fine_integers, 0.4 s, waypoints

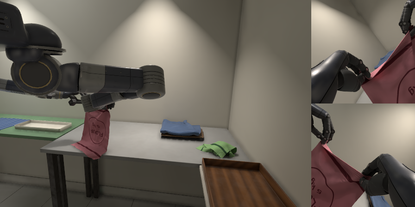R 509 -35 1032, 61 27 -74, 68 30 67, 0, tips 14 50 120, 17 59 125, 4 54 124, -13 52 121, -28 54 109. L 559 163 1032, 50 -45 -74, -55 50 -67, 0, tips 13 -54 118, 25 -50 123, 4 -59 126, -13 -51 122, -27 -53 109. Base. Camera -200 -678 1259, 88 42 -21, 44 -90 2
50906,-3538,103243,14299,21937,8401,0,1401,4967,12034,1722,5863,12546,370,5403,12396,-1251,5193,12148,-2795,5366,10933,55853,16314,103244,-10850,24597,-9503,0,1305,-5404,11828,2528,-4967,12312,411,-5947,12633,-1293,-5139,12198,-2746,-5304,10919,0,0,0

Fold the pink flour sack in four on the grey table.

53548,-4288,100752,14323,21918,8410,0,1964,7377,10604,1936,3749,11650,476,4771,12092,-1251,5187,12149,-2788,5362,10934,58526,15612,100756,-10846,24576,-9490,0,1924,-7291,10664,2019,-3821,11723,477,-4617,12019,-1289,-5219,12188,-2731,-5316,10917,1,-4,1
